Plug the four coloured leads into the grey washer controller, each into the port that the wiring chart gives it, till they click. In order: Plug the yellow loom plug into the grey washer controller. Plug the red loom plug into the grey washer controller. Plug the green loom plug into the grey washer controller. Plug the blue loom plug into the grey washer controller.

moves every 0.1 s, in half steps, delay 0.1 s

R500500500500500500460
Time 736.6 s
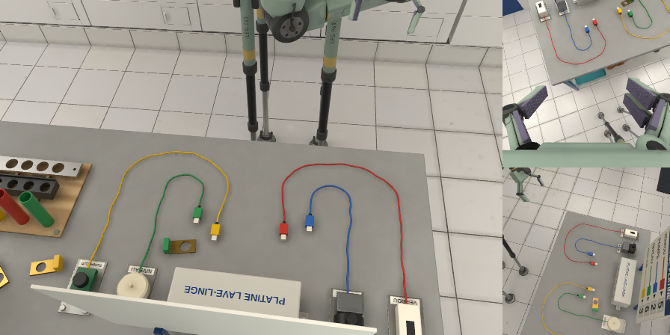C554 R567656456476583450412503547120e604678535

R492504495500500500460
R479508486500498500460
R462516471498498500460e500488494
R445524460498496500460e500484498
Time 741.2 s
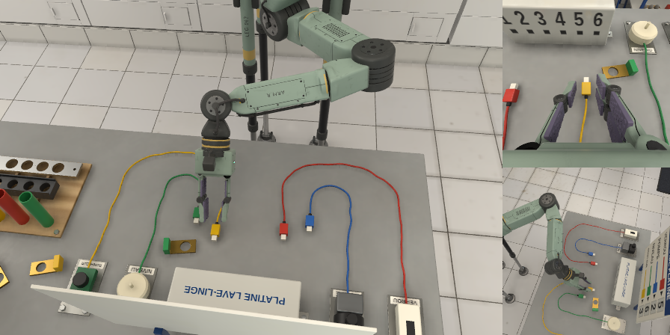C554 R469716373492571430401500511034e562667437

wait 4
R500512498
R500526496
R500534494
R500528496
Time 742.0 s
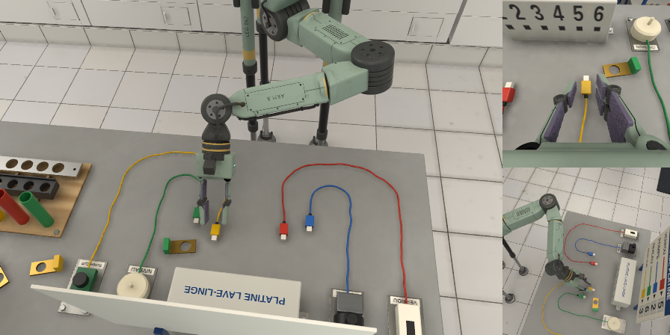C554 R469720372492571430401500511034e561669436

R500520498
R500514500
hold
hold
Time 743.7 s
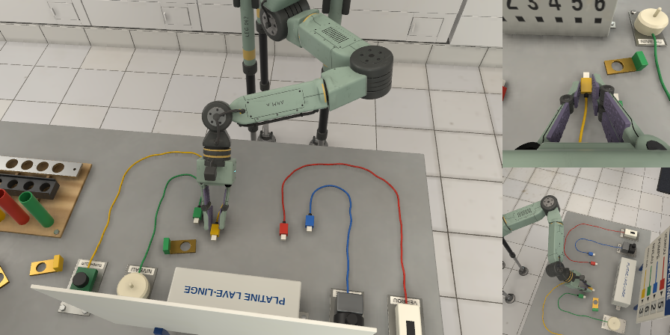C554 R469723372492571430401500511019e561671436

R521456482
R538452467
R557462452500502500500
R570478443500504500500
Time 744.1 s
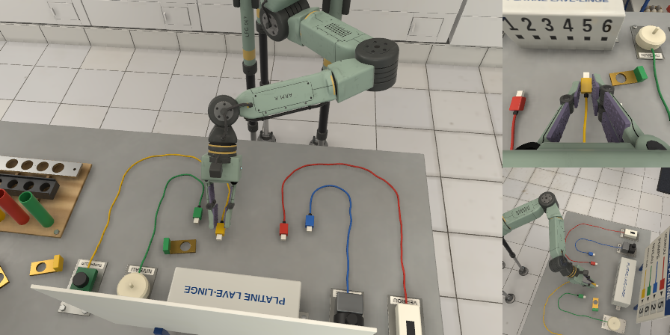C554 R476714366492571430401500512019e566668440

R570492441e536504525
R562500443498502500500e528506520
R544510449498502500500
R530514448
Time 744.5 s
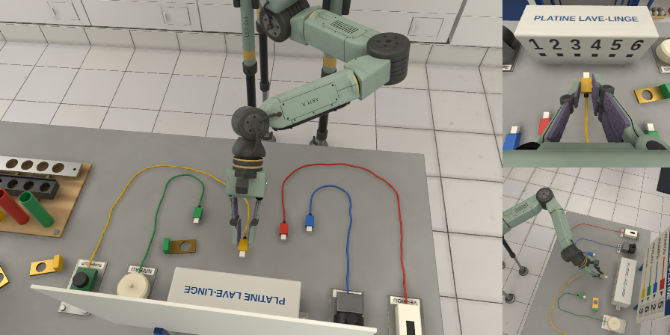C554 R488713355491571430401500514019e571668443

R513512455
R501508464
R498504474
R499500484
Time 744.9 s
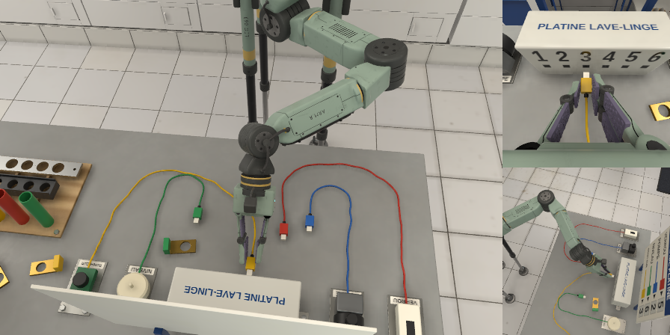C554 R490715346490571430401500514019e570672441

R499500492
hold
hold
hold
hold
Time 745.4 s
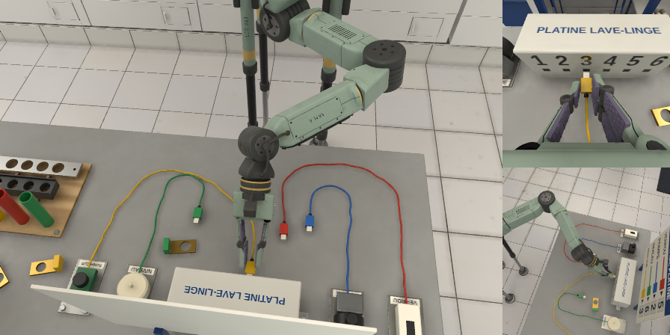C554 R490715345490571430401500514019e569672441

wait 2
R500500496
R497500492500502500500
R497500490
R499500490
R499500492
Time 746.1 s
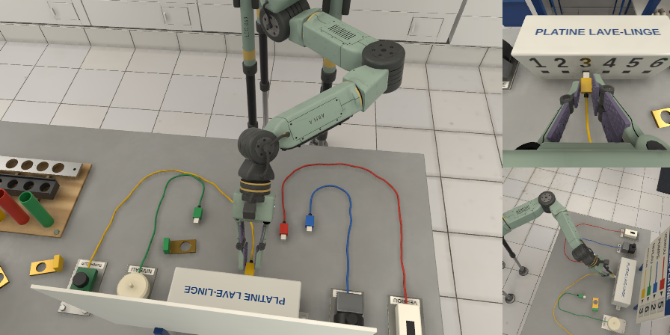C554 R490715343490571430401500515019e568672440

R499500492
hold
hold
hold
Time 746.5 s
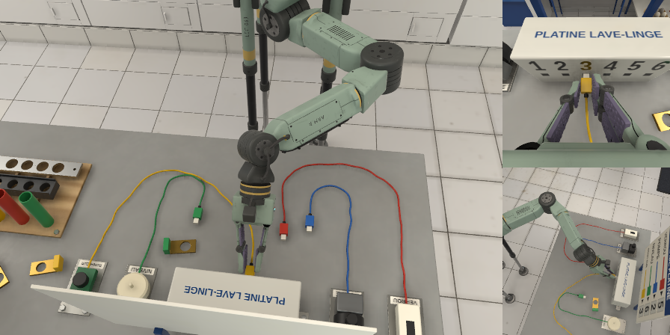C554 R490715342490571431401500515019e568672440

R499500492
R497500488498498500500
R497500484
R497500484
R499500482
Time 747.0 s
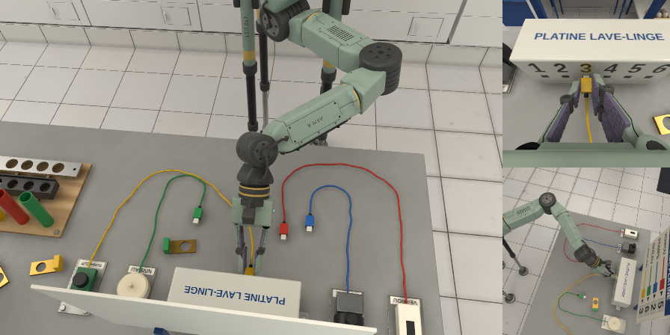C554 R490715341491572431401500514019e566672439

R499502482
hold
R499502492
R500500498
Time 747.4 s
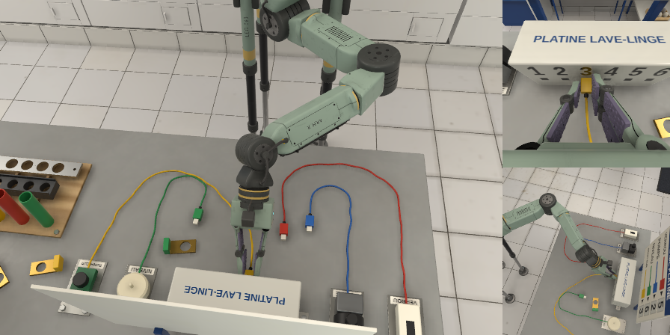C554 R489715340491572431401500514019e566672438

R500498504498500500500
hold
R500498504
hold
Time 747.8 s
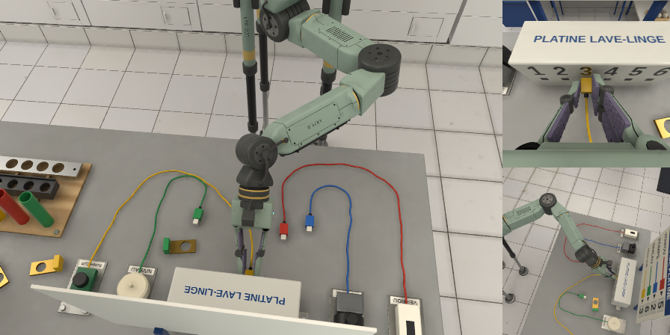C554 R489716340490571430401500514019e566672439

hold
R500500500
hold
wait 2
R500500502500500500510
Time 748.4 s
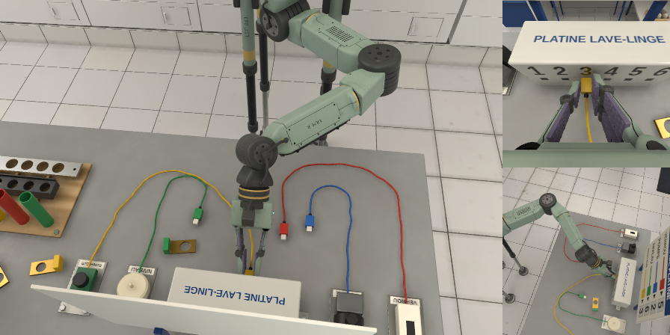C554 R489716340490571430401500514019e566673439

R500500502500500500509
hold
hold
hold
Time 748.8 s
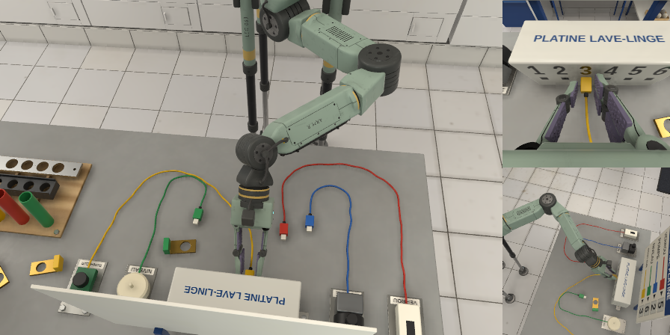C554 R489716340490571430401500514028e566673439

hold
R501486508
R503470520502500500506
R513460541
R524464560
R540474577500498500500
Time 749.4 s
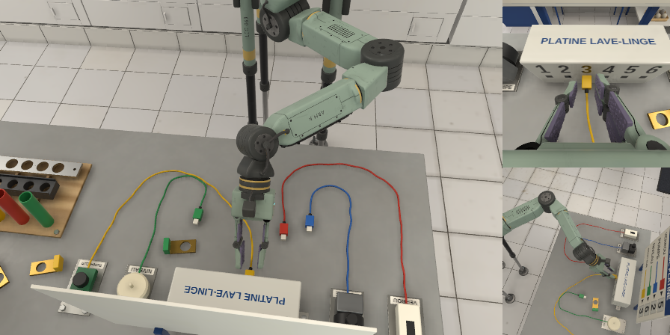C554 R490711344490571431401500514034e569669441

R552486584500496500500
R558496584500494500500
R558506576
R549518563502498502500
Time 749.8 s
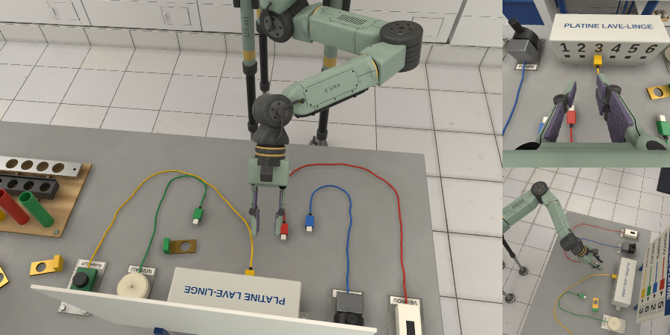C554 R501707361492571430401500511034e581666453

R538528549502498502500
R524534532502498500500
R513536517
R506530506e504508504
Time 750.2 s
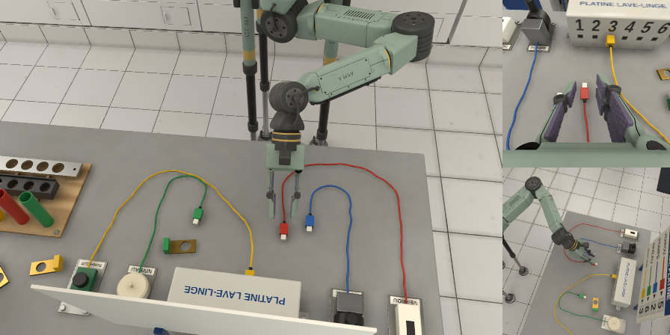C554 R509712372493571430401500510034e590670463

R502522502e502502502
hold
hold
hold
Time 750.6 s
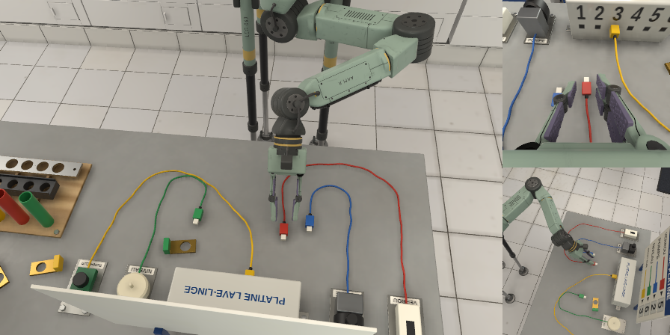C554 R510716373493571430400500510034e590670463

R498514498
R498526496500498500500
R498534494
R500530496
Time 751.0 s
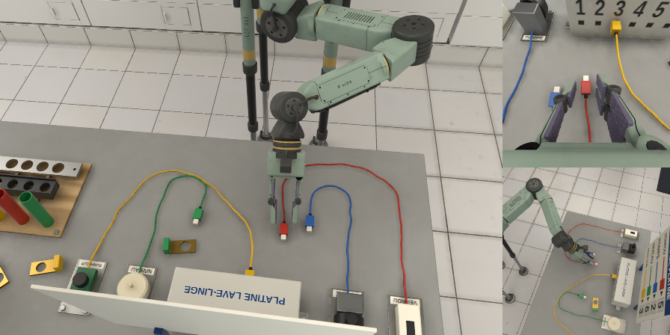C554 R509719372493571430400500509034e590672463

R500520498
R500512500
R500506500
hold
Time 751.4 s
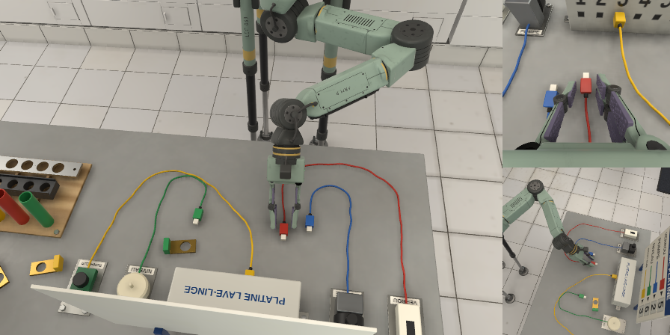C554 R509723372494571430400500509034e590675462

hold
R500500500500500500466
hold
hold
hold
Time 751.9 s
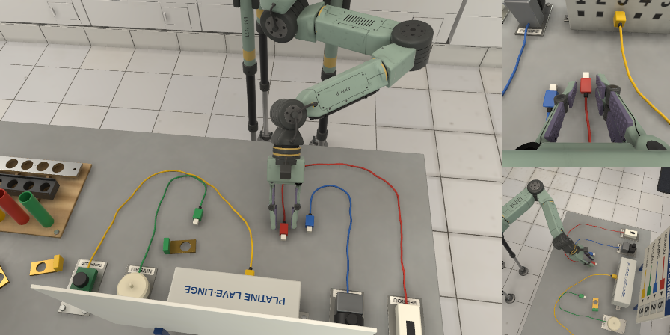C554 R509724372494571430400500509027e590675462

hold
hold
hold
hold
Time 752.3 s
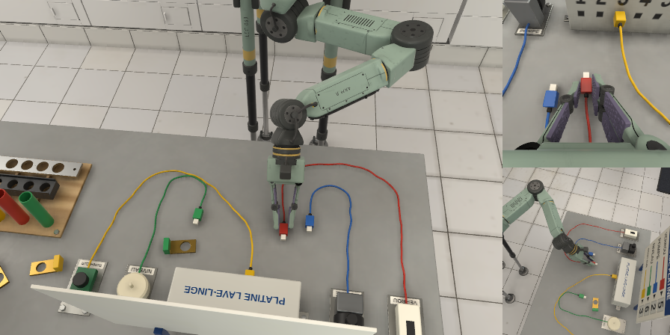C554 R509724372494571430400500509019e590675462

hold
hold
R498484498
R494468496
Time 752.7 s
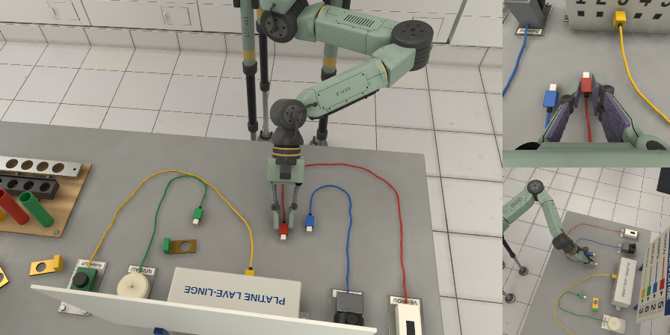C554 R509724372494571430400500509019e590675462

R479450491
R459440483500502500500
R432444473500504500500
R411456466500504500500
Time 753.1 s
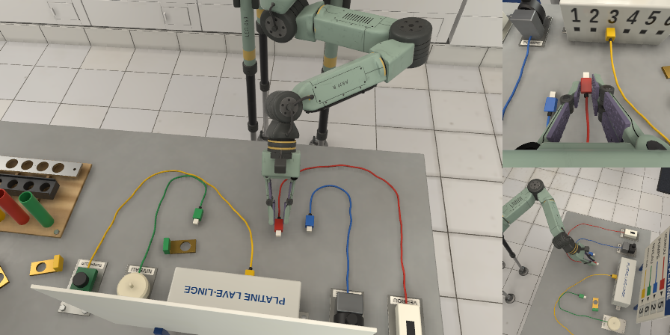C554 R503713369493571430401500510019e584668455

R401476465500504500500
R401492463498506500500e427488437
R411506462498506500500
R423516460
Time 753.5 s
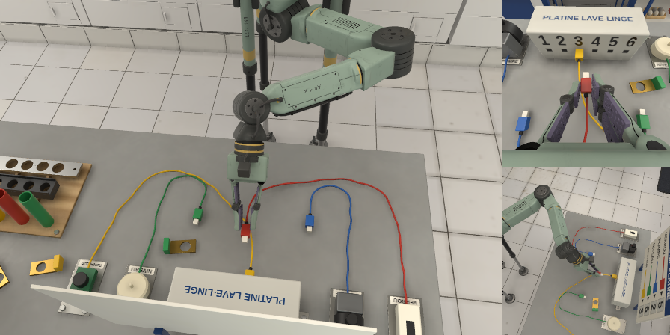C554 R483708361491571431401500514019e568666442

R443526458
R461530457
R479526459
R487518465
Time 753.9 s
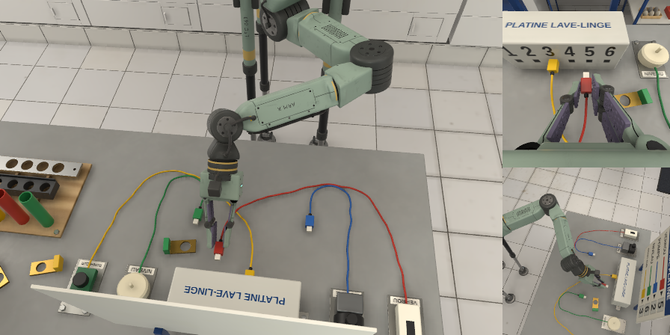C554 R472713353490572431401500514019e558669435

R496510474
R499506484500502500500
R501502490
hold
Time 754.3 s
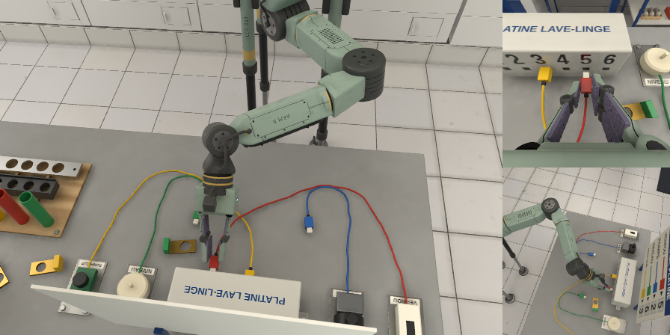C554 R471715348490572431401500515019e556671433

hold
hold
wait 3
R500500496
R497500492498502500500
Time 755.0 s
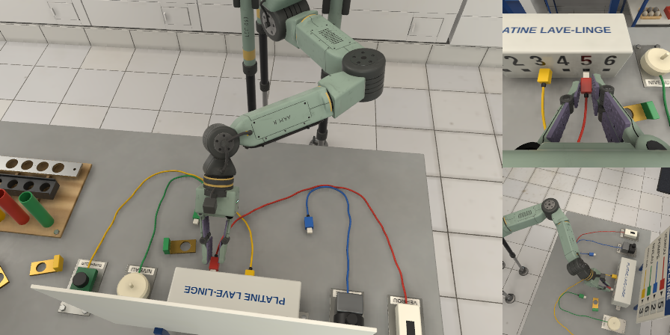C554 R471715348489571431401500515019e556671433

R497500490
R499500492
R499498492
R499500492
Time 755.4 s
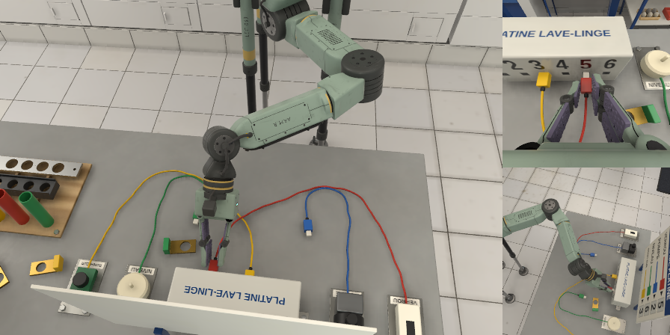C554 R470715346489571431401500516019e556671433

hold
hold
hold
R500498494
R497498488498498500500
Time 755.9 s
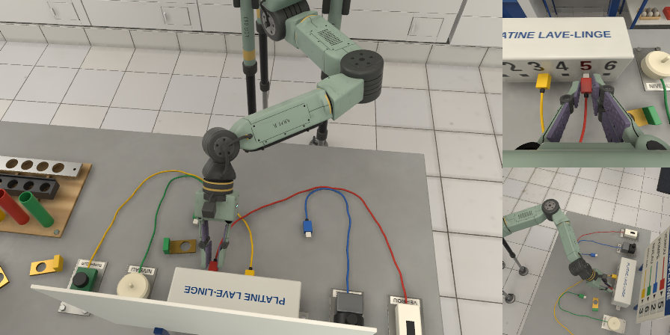C554 R470715345489571431401500516019e555671433

R497500484
R497500484
R499500484496500502500
R499502482
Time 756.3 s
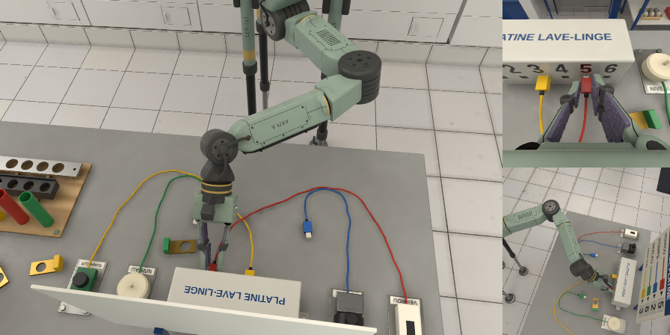C554 R470715344490572431401500515019e554672432

R499502486
R500500494
R500500498498500500500
R500498504500500500500
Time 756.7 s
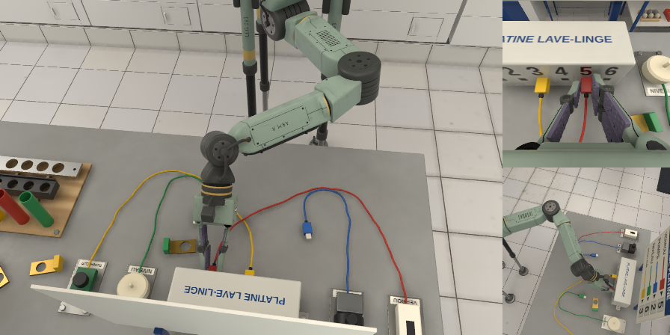C554 R470716343489571430401500515019e554672432

hold
hold
R500498504502500500510
R500498504502500500509
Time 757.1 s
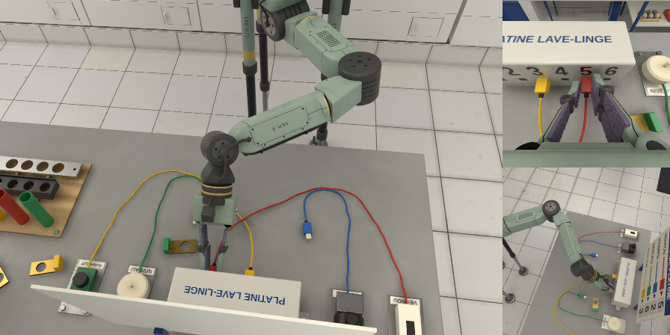C554 R470716343489571430401500515019e554672432

hold
hold
hold
hold
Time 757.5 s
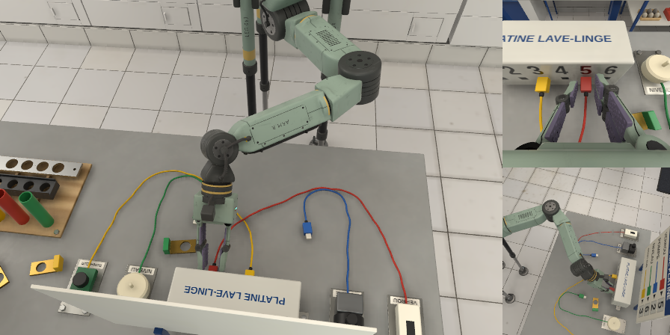C554 R470715343489571431401500515029e554672432

hold
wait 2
R500488506
R501476516500500500506
R500466534
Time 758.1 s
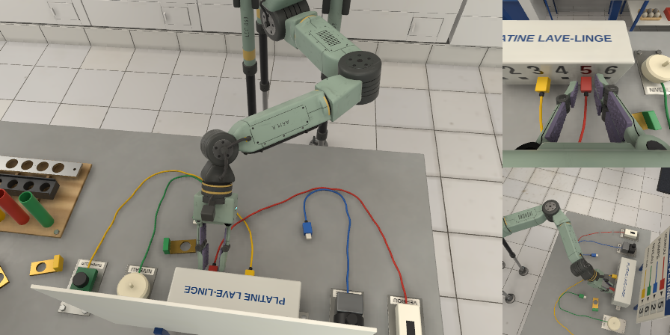C554 R470715344489571431401500515028e554671432

R496464554
R487472575500502500500
R478482588500504500500
R471492594500506500500
